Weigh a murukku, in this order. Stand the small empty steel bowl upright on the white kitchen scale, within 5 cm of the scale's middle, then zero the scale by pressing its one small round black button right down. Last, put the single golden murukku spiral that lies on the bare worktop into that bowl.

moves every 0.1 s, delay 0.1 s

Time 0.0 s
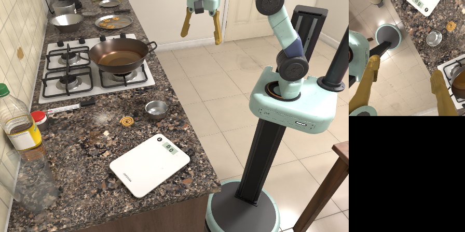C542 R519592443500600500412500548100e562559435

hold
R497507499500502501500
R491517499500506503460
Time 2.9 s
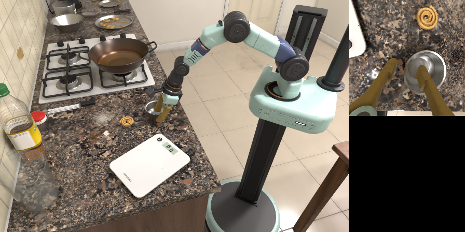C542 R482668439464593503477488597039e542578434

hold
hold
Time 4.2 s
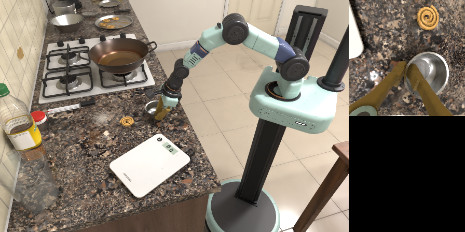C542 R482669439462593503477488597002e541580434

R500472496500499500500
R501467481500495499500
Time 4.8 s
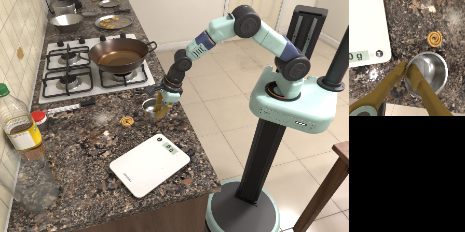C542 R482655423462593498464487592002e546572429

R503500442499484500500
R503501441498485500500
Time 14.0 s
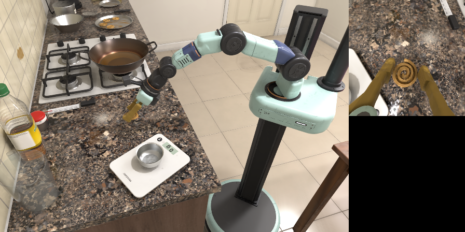C542 R458652423440580497510511599047e540583428

R529492449494497493500
R529495449494496492500
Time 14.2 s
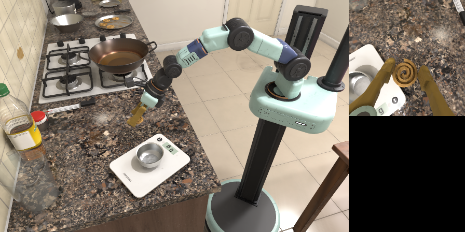C542 R463650416443582495510513599047e542578424

R528497451495496492500
R526498455496496493500
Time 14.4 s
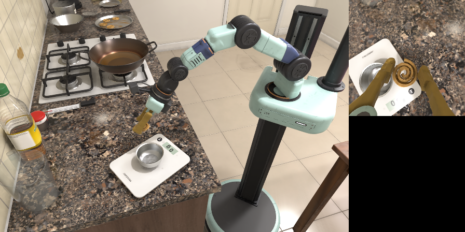C542 R470648403448585489508517598047e545576420

R521501463497497494500
R516502473497498496500
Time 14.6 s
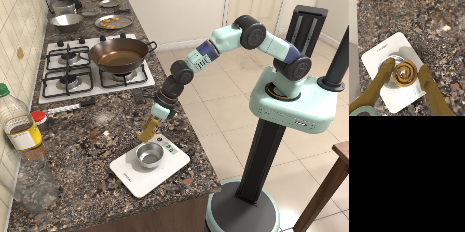C542 R475648393453587486506519598047e547574416

R509502485
R503501494499499499500
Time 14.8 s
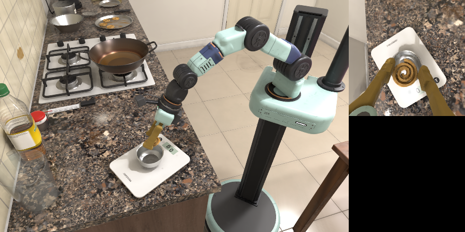C542 R478648388455588484506520598047e548574414

hold
hold
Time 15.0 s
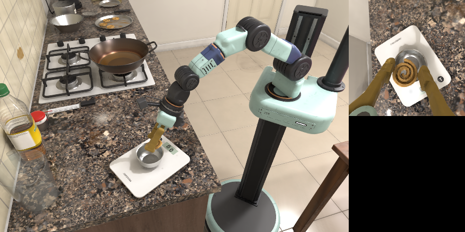C542 R480648386456588483505522598047e548574413

R498510500
R496520499
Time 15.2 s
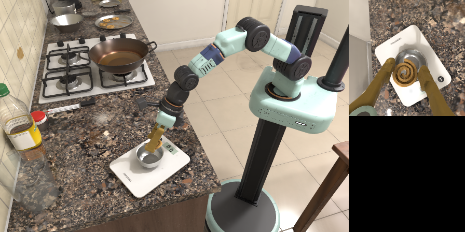C542 R480649386456588483505522597047e548574413

R495522498
R496518499
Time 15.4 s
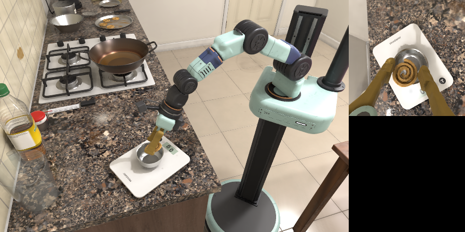C542 R479653385456588483505522598047e546577413

R497512499
R498508500500500500510
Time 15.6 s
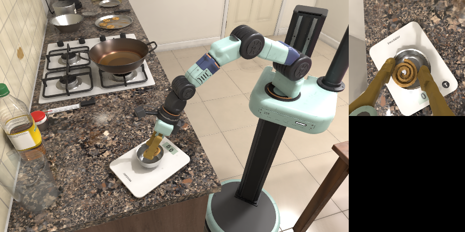C542 R478657385456588483505522598047e545580412

R499503500500500500507
R500501500
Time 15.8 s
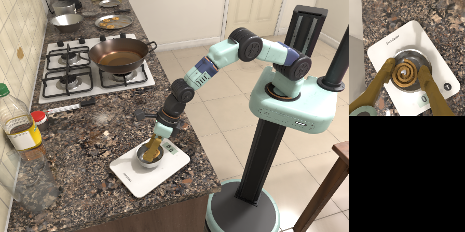C542 R477659385456588483505522598047e544581412

hold
hold
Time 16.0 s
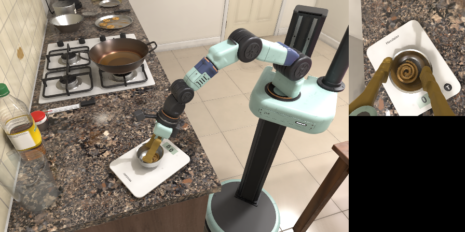C542 R477659385456588483505522598054e544581412

hold
R503487501
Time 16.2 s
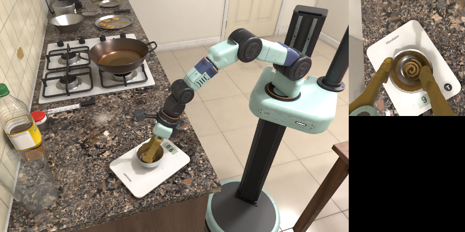C542 R477659385456588483505522598054e544581412

R507473503
R514461505
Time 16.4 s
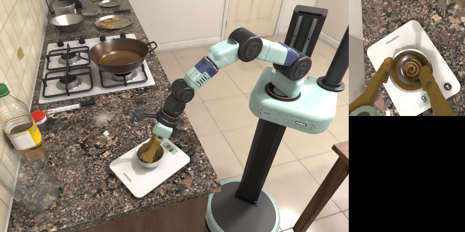C542 R478657385456588483505522598054e545580412

R520457508500500500540
R526458511500500500540
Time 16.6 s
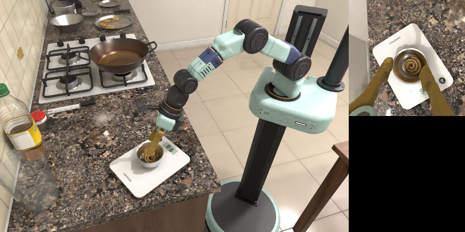C542 R480649386456588483505522597054e548574414

R530464513500500499540
R527472511500500499540
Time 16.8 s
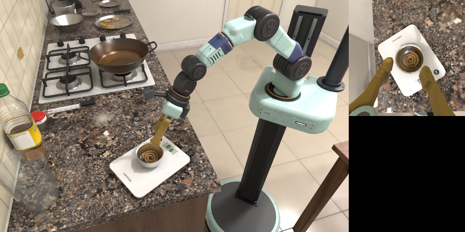C542 R485640388456588482505522597054e554566416

R520479509501500499540
R511489505
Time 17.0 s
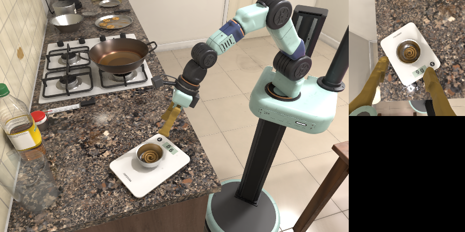C542 R491633391456588482505522597083e561561419

hold
R500500500500500499500
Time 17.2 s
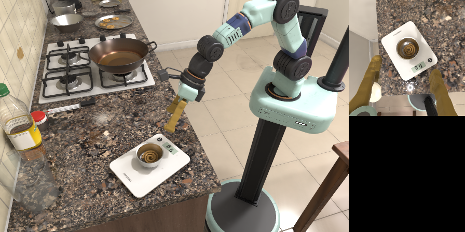C542 R494631392456588483505522597094e564559420

hold
R500500500
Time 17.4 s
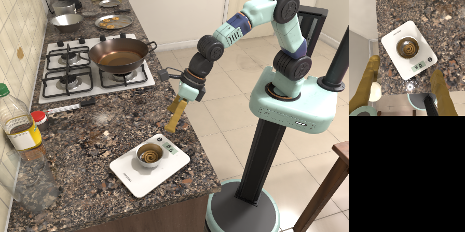C542 R494630392456588483505522598100e564559420

hold
hold
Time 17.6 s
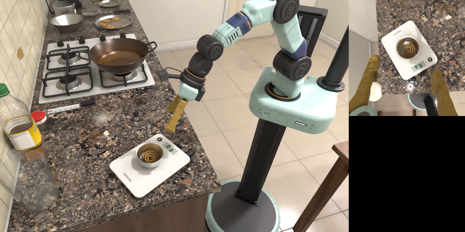C542 R494630392457588483505522598100e564559420

hold
hold
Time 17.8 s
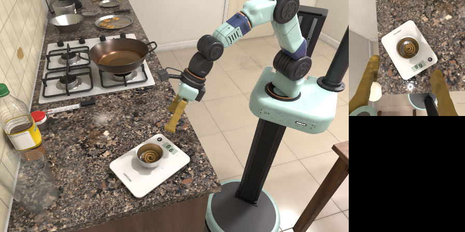C542 R494630392456588483505522598100e564559420

hold
hold
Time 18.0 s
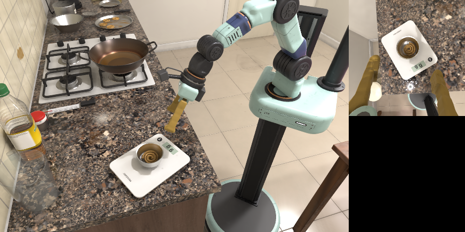C542 R494630392457588483505522598100e564559420

hold
hold
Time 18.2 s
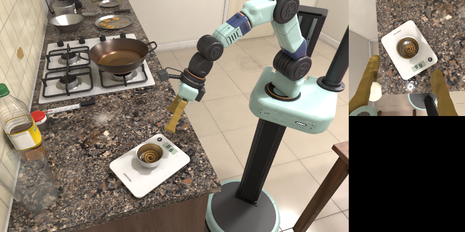C542 R494630392457588483505522598100e564559420

hold
hold
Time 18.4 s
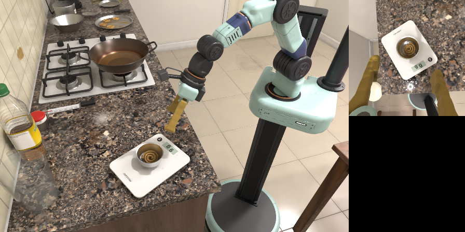C542 R494630392457588483505522598100e564559420

done
